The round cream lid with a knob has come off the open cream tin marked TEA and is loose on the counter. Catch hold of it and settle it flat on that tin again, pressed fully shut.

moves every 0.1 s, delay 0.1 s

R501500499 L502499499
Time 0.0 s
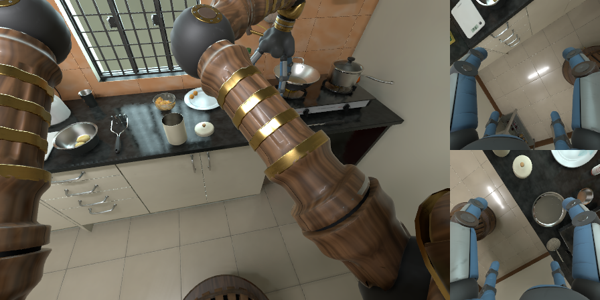C548 R541589426484599506591512540195t500390679i609500679m500609679r391500679e493528335 L336589290492596528591496542195t500610679i610500679m500390679r390500679e425521332

R498503500500503501500t500506500i494500500m500494500r506500500
R491508501499508502500t500512500i489500500m500489500r511500500 L501499499
R486512502499512502500i489500500m500489500r511500500
R483514503499515503500t500509500i489500500m500489500r511500500
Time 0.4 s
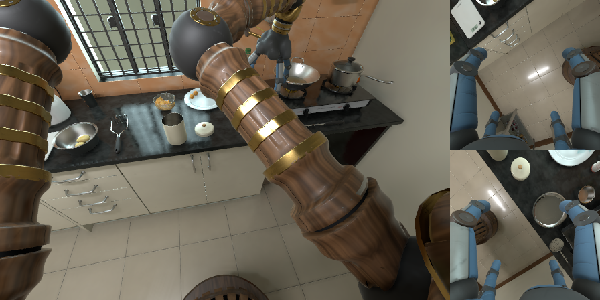C548 R537592427483598507594514532183t500399679i601500679m500601679r399500679e492529335 L336589290492596528591496542195t500610679i610500679m500390679r390500679e425521332

R483515502499517503500t500506500i489500500m500489500r511500500
R484515502499517503500t500505500i489500500m500489500r511500500
R485514502499517504500t500505500i489500500m500489500r511500500
R485513502499517504500t500507500i489500500m500489500r511500500
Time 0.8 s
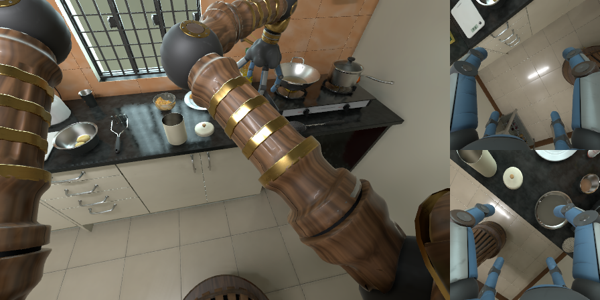C548 R529599428481598509598519506162t500407679i588500679m500588679r412500679e488532333 L336590290492596528591496542195t500610679i610500679m500390679r390500679e425521332

R486512502498516503500t500508500i489500500m500489500r511500500
R486512503498516503500t500508500i489500500m500489500r511500500
R486512502499517504500t500508500i489500500m500489500r511500500
R486512502499517504500t500509500i489500500m500489500r511500500
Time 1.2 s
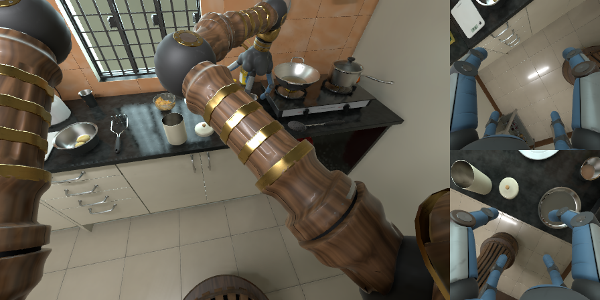C548 R521605430478597512594524476137t500418679i574500679m500574679r426500679e484536331 L336589290492596528591496542195t500610679i610500679m500390679r390500679e425521332

R486512502499516503500t500509500i488500500m500488500r512500500
R487511502499516503500t500509500i488500500m500488500r512500500
R487511501499517503500t500509500i488500500m500488500r512500500
R487511501499517503500t500511500i487500500m500487500r513500500
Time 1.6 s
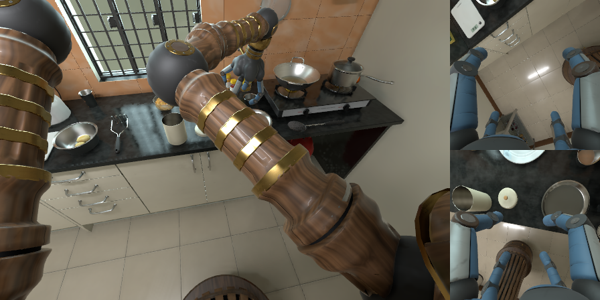C548 R515611432477596516583527452112t500429679i561500679m500561679r439500679e481539329 L336589290492596528591496542195t500610679i610500679m500390679r390500679e425521332

R487511502499516504500t500512500i487500500m500487500r513500500
R487511502499516504500t500512500i487500500m500487500r513500500
R487511502499517503500t500513500i488500500m500488500r512500500
R487511502499517503500t500513500i494500500m500494500r506500500
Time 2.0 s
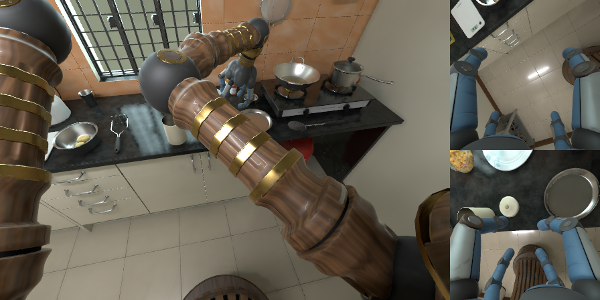C548 R509615433477595519569530434086t500441679i547500679m500547679r453500679e478541327 L336589290492596528591496542195t500610679i610500679m500390679r390500679e425521332

R488511502499517503500t500513499i495500499m500495499r505500499
R487512501498516503500t500502499i497500499m500497499r503500499
R487512502498516504500t500507497i485500495m500485495r515500495
R487511502499517504500t500503500i499500500m500499500r501500500
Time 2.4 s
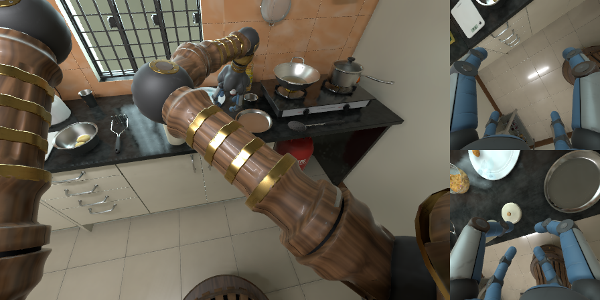C548 R502622435478595522545530416067t500453678i539500678m500539678r461500678e475545324 L336589290492596528591496542195t500610679i610500679m500390679r390500679e425521332

R487511502499517503500t500503501
R486511502499516503500t500501501
R486512502499517503500t500502499i497500499m500497499r503500499
R486512503499517503500t500511495i483500493m500483493r517500493
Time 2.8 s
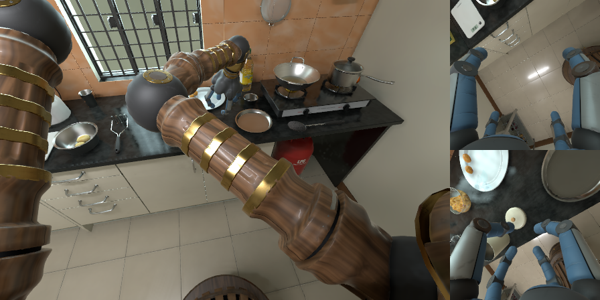C548 R495627436480594526520530407063t500457678i539500678m500539678r461500678e472548321 L336589290492596528591496542195t500610679i610500679m500390679r390500679e425521332

R486512503499516503500t500502500i501500500m500501500r499500500
R486513503499516503500t500502500i498500499m500498499r502500499
R485514503499517504500t500496503i511500504m500511504r489500504
R484514503499517504500
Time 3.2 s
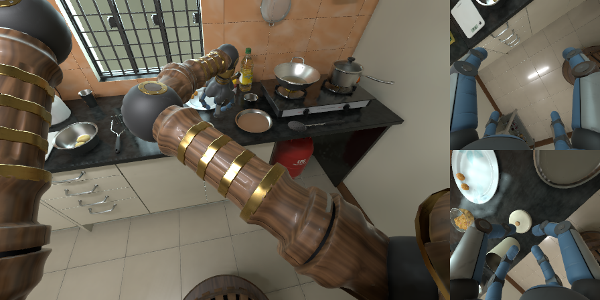C548 R489633438482594528497528404054t500461677i535500677m500534677r466500677e470551319 L336589290492596528591496542195t500610679i610500679m500390679r390500679e425521332

R483514504499517503500
R482516504499517503500
R482517506499514503500
R481518507499510502500
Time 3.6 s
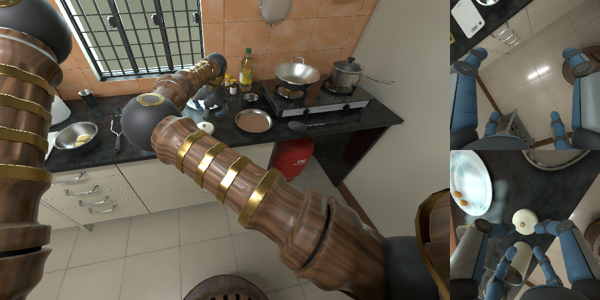C548 R480641441485594531468525408061t500459679i540500679m500540679r460500679e468558318 L336589290492596528591496542195t500610679i610500679m500390679r390500679e426521332

R484517506500506501500
R488513505500503501500
R493507503
hold
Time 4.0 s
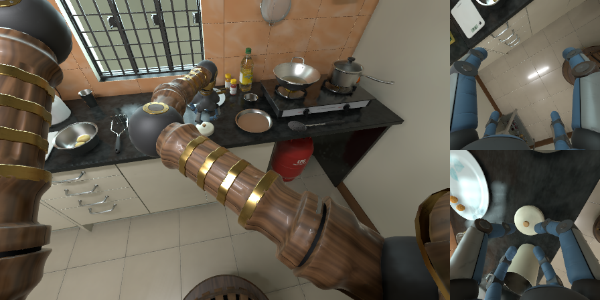C548 R474647443487594531462524410061t500459679i540500679m500540679r460500679e469562319 L336590290492596528591496542195t500610679i610500679m500390679r390500679e426521332

hold
hold
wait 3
R502498498
R503498498
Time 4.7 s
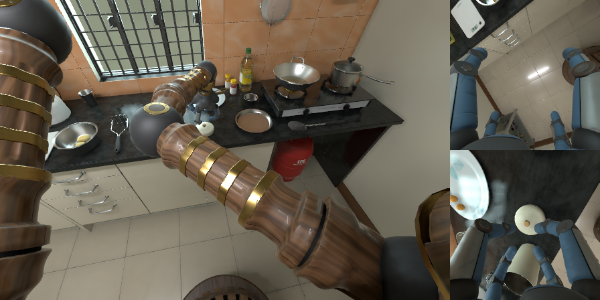C548 R474647443486594531463524410061t500459679i540500679m500540679r460500679e469562319 L336589290492596528591496542195t500610679i610500679m500390679r390500679e426521332

hold
hold
R501500499
R500507502t500505500i496500500m500496500r504500500
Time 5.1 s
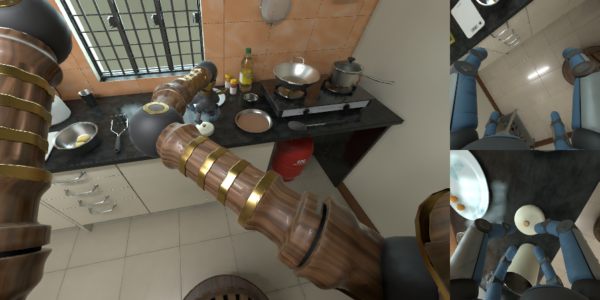C548 R474647443486594531463524410061t500459679i540500679m500540679r460500679e469562319 L336589290492596528591496542195t500610679i610500679m500390679r390500679e426521332

R500515505498500499500
R500523507496500498500i495500500m500496500r505500500
R499529509495500498500t500505500i495500500m500495500r505500500
R498528509496500499500i496500500r504500500
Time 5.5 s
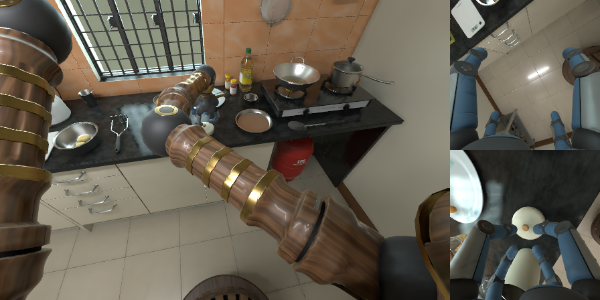C548 R473657446489596525463520409052t500465679i536500679m500536679r464500679e474569326 L336589290492596528591495542195t500610679i610500679m500390679r390500679e426521332

R499523507498500499500t500504500i495500500m500495500r505500500
R499516504t500505500i495500500m500495500r505500500
R500510502i495500500m500495500r505500500
R500504500t500504500i495500500m500495500r505500500
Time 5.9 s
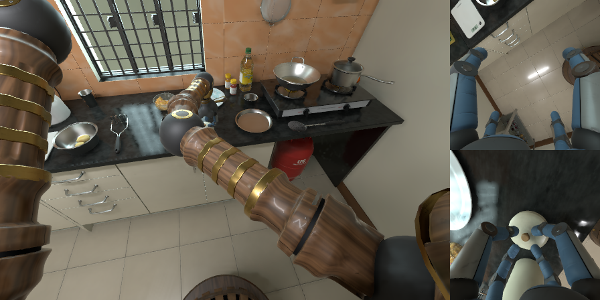C548 R473665449490597523463518409042t500470679i531500679m500531679r469500679e478574329 L336589290492596528591496542195t500610679i610500679m500390679r390500679e425521331

R501502499t500505500i495500500m500495500r505500500
R501502499i495500500m500495500r505500500
Rt500505500i495500500m500495500r505500500
R501501499t500505500i495500500m500495500r505500500
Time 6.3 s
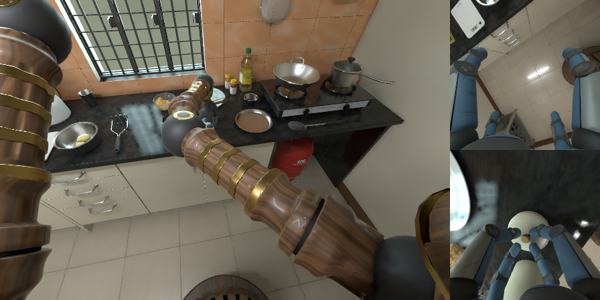C548 R472667449490597524463518409031t500475679i525500679m500526679r475500679e478575330 L336589290492596528591495542195t500610679i610500679m500390679r390500679e425521332

R502501499t500505500i495500500m500495500r505500500
R502501499t500505500i495500500m500495500r505500500
Rt500505500i495500500m500495500r505500500
Rt500505500i495500500m500495500r506500500
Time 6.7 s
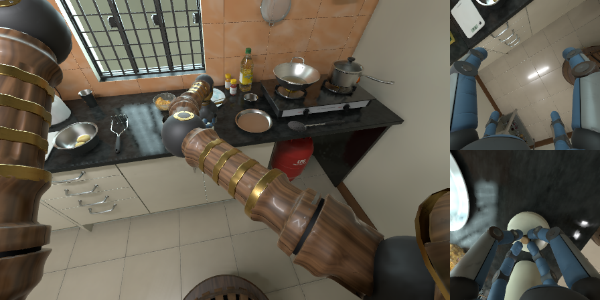C548 R472667449490597524463518409019t500481679i520500679m500520679r480500679e479575330 L336589290492596528591496542195t500610679i610500679m500390679r390500679e425521332

Rt500500499i494500500m500498500r506500500
Rt500502499i496500498m500496498r504500498
Rt500506496i491500494m500491494r509500494
Rt500510495i486500491m500485492r514500491
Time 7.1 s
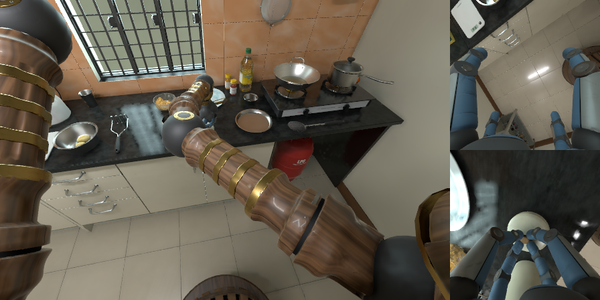C548 R472667449490597524463519409016t500483679i518500679m500518679r482500680e479575330 L336589290492596528591496542195t500610679i610500679m500390679r390500679e425521332

Rt500510495i485500491m500485492r515500491
R501499499
R501493499
R501485499
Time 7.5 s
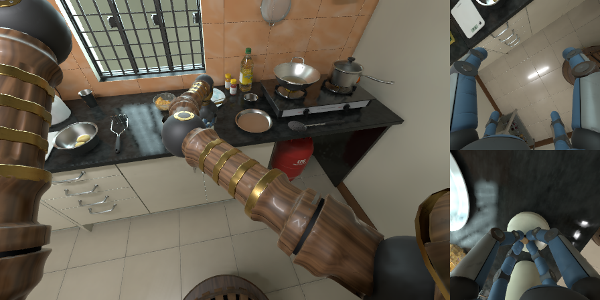C548 R472667449490597524463518409014t500484678i517500678m500517679r483500679e479575330 L336589290492596528591496542195t500610679i610500679m500390679r390500679e426521332

R501475499
R501467498
R501458499500499500500
R501452499500498500500
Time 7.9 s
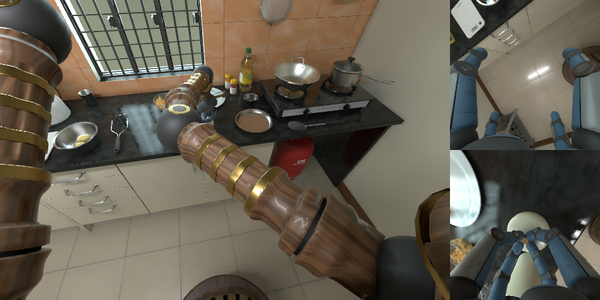C548 R472655449490597524464519409014t500484678i517500678m500518679r483500679e477570329 L336589290492596528591496542195t500610679i610500679m500390679r390500679e426521331

R501448499500497500500
R499449498499496500500
R490453494499495500500
R479459489500495500500
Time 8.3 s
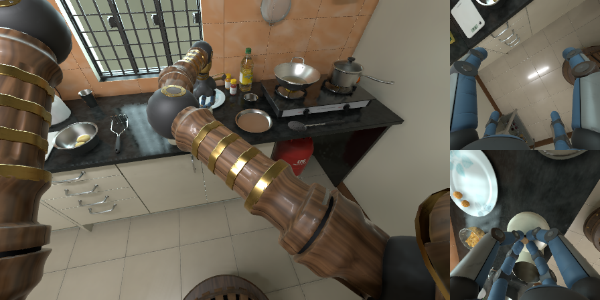C548 R470631448488597523470518407014t500484678i517500678m500518679r483500679e476555327 L336589290492596528591496542195t500610679i610500679m500390679r390500679e425521332

R467471483500495500500
R459484478500495500500
R456494477500496500500
R457499478500496500500
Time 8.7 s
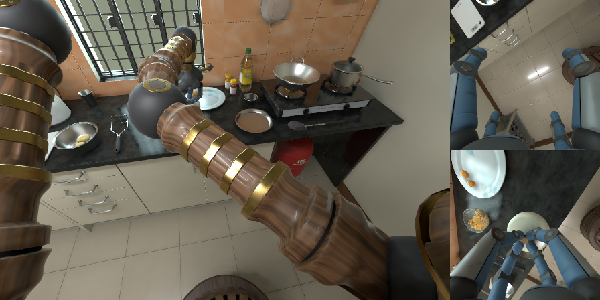C548 R455623441487597522476519405014t500484678i517500678m500518679r483500679e472551321 L336589290492596528591496542195t500610679i610500679m500390679r390500679e426521332

R462505480500496500500
R469509483500497501500
R480512489
R490512493
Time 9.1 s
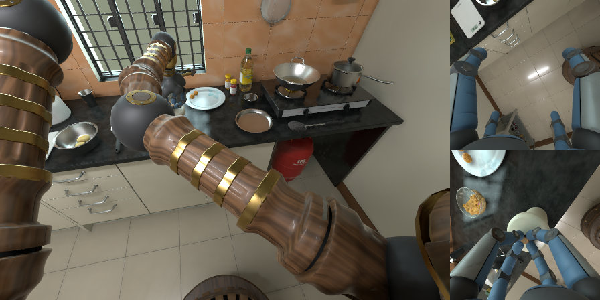C548 R439626433486597522480519404014t500484678i517500678m500518679r483500679e467553315 L336589290492596528591496542195t500610679i610500679m500390679r390500679e426521332

R497507497
hold
hold
R502498498
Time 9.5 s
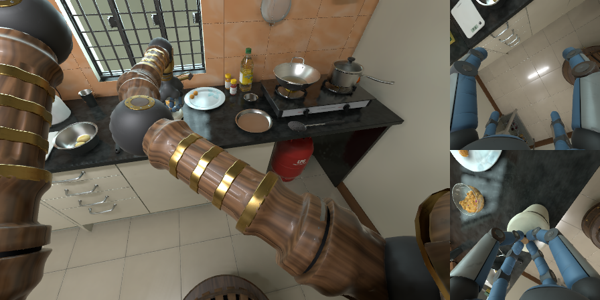C548 R437629432485597521480518404014t500484678i517500678m500518679r483500679e466555314 L336589290492596528591496542195t500610679i610500679m500390679r390500679e426521332

R502499498
R502503498
R502508499500500499500
R501510499
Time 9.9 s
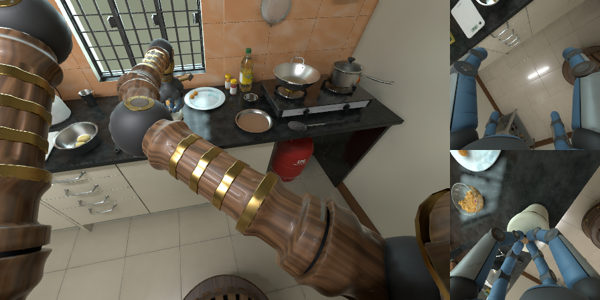C548 R437630432486597521480518404014t500484678i517500678m500518679r483500679e466556314 L336589290492596528591496542195t500610679i610500679m500390679r390500679e426521332

R501510499
R502510499
R502509499
R502509498
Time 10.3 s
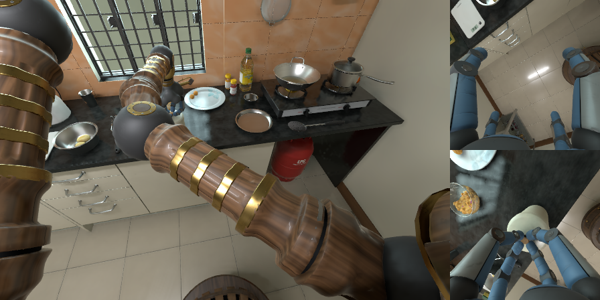C548 R437635432486597521480518404014t500484678i517500678m500518679r483500679e466558314 L336589290492596528591496542195t500610679i610500679m500390679r390500679e426521332

R501509498
R501509499
R502511499
R502512499
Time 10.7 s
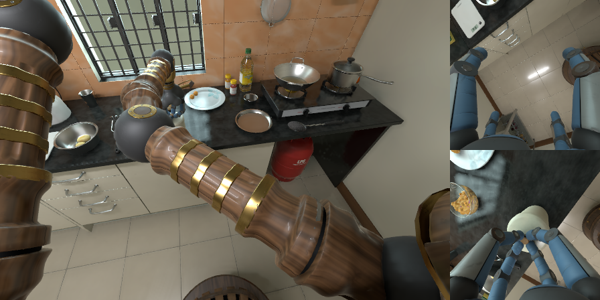C548 R437637433486597522480519404014t500483679i517499678m499517678r483500679e465560315 L336589290492596528591495542195t500610679i610500679m500390679r390500679e426521333

hold
hold
Re502516503
Re501523503
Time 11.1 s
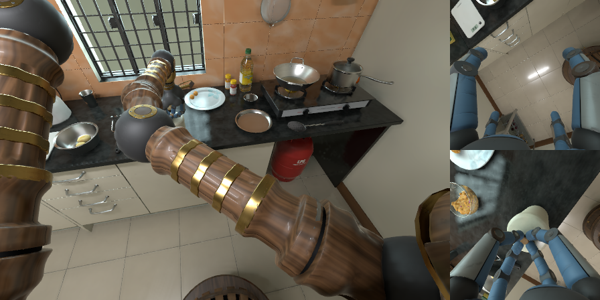C548 R437637433486596522480519404014t500483678i517499678m499517678r483500679e465561315 L336590291492596528591496542195t500610679i610500679m500390679r390500679e426521333

Re502526503 Le499502500
Re503527504
Re504528505
Re505528504
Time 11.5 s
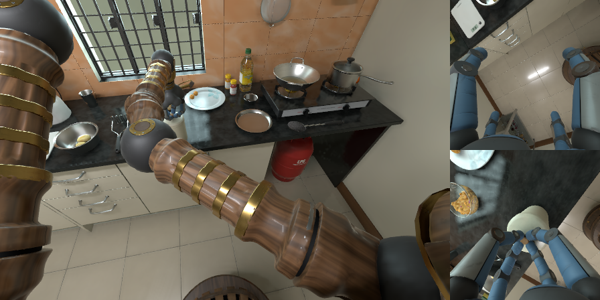C548 R437637433486597522480519404014t500483679i517499678m499517678r483500679e465567314 L336589291492596528591496542195t500610679i610500679m500390679r390500679e426521333

Re505525504
Rt500508496i489500494m501489494r512500494e506524505
R501508499t500503499i496500498m500496498r505500498
R501505499t500499500i501500500m500501500r499500500
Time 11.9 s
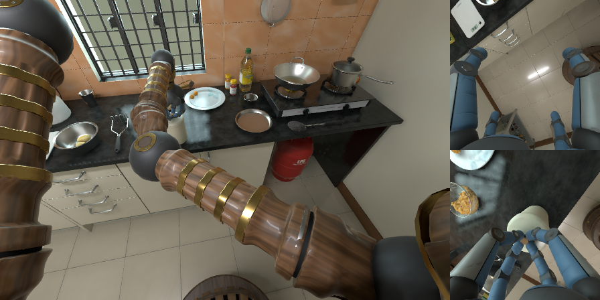C548 R437637433486597522480519404014t500483679i517499678m499517678r482500679e466577315 L336589291492596528591496542195t500610679i610500679m500390679r390500679e426521333

R502503499i501500500m500501500
R502501499t500498500i502500500m500502500r498500500
R501500499t500498500i503500500m500503500r498500500
R501498499t500494499i506500500m500506500r495500499
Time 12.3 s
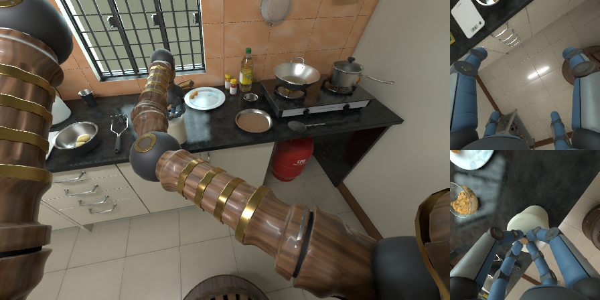C548 R437637432486597522480519404018t500481679i518499678m499519678r480500679e466576314 L336589290492596528591496542195t500610679i610500679m500390679r390500679e426521332

R502495499t500488500i513500501m500513501r489500500
R502492499t500485500i518500501m501518501r485500500
R501487498t500483501i519500501m501519501r482500501
R501481498t500483500i519500500m501519500r481500500
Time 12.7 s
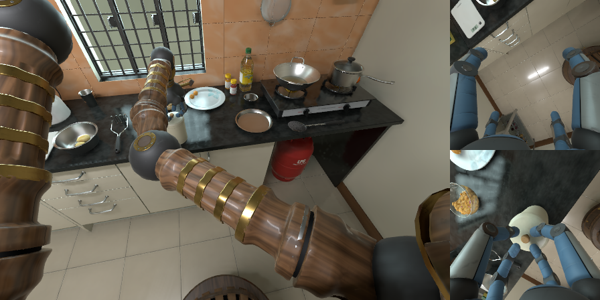C548 R437635432486597521480519404044t500468679i532499678m500532678r469500678e466575314 L336589290492596528591496542195t500610679i610500679m500390679r390500679e426521332

R504473496501500500500t500482500i518500500m500518500r481500500
R507466492502500501500t500482500i519501500m500519500r481500500
R511462484502500502500t500482500i519501500m500519500r481500500e491491485
R515462478503500503500t500482500i519500500m500519500r480500500e488493479
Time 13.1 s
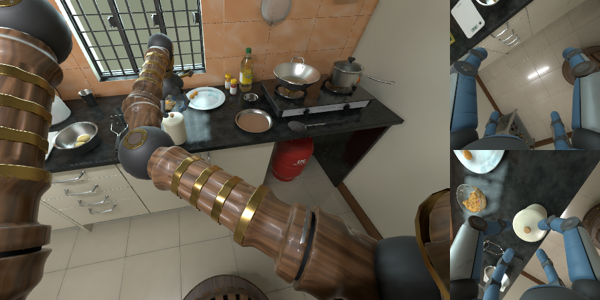C548 R439622430485596523480520404088t500446679i553500679m500554679r447500679e464570311 L336589290492596527591496542195t500610679i610500679m500390679r390500679e426521331

R517469475503500503500t500482500i519500500m500519500r480500500e487494476
R517477475502500502500t500482500i519500500m500519500r480500500e489493479
R514485481501500501500t500482500i519500500m500519500r481500500e493496485
R510488488501500500500t500482500i519500500m500519500r481500500e497498494
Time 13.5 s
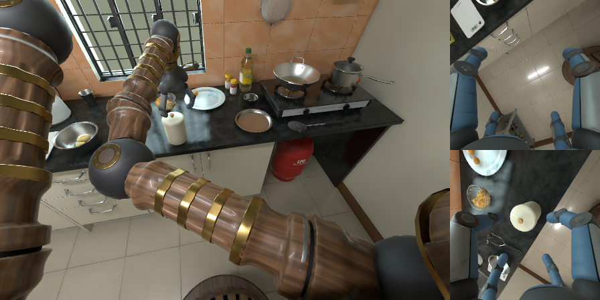C548 R445609420480594528479524405133t500424679i576500679m500576679r424500679e457567299 L336589290492596528591496542195t500610679i610500679m500390679r390500679e426521332

R506496494t500482500i519500500m500519500r481500500e500502500
Rt500482500i519500500m500519500r481500500e501499502
R501500499t500482500i519500500m500519500r482500500
Rt500487500i514500500r487500500
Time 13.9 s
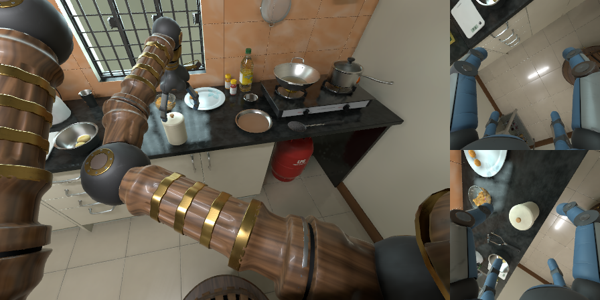C548 R447608418481594528479524405179t500401679i599500679m500600679r401500679e456566296 L336590290492596527591496542195t500610679i610500679m500390679r390500679e426521332

hold
Rt500497500i502500500
Rt500499500
hold
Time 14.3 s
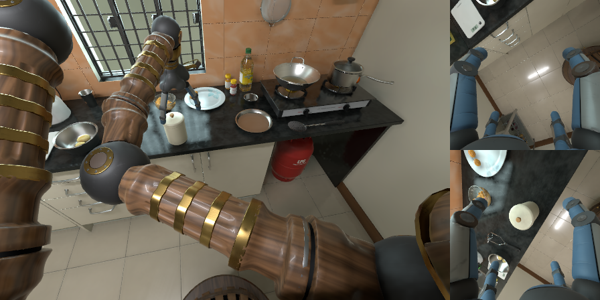C548 R447608418481594528479524405195t500390679i610500679m500610679r391500679e456566296 L336589290492596528591496542195t500610679i610500679m500390679r390500679e426521332

hold
hold
hold
hold
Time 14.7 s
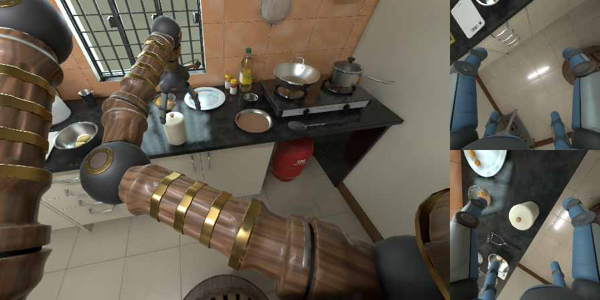C548 R447608418481594528479524405195t500390679i610500679m500610679r391500679e456566296 L336589290492596528591496542195t500610679i610500679m500390679r390500679e426521332

hold
hold
hold
hold
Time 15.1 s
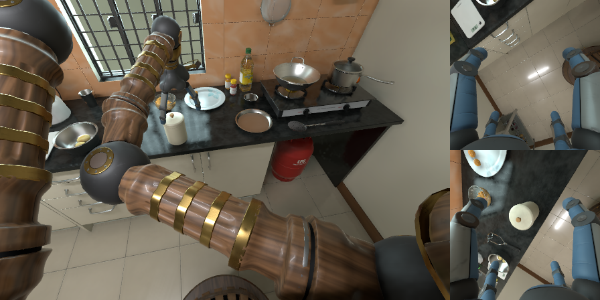C548 R447608418481594528479524405195t500390679i610500679m500610679r391500679e456566296 L336589290492596528591496542195t500610679i610500679m500390679r390500679e426521332

done
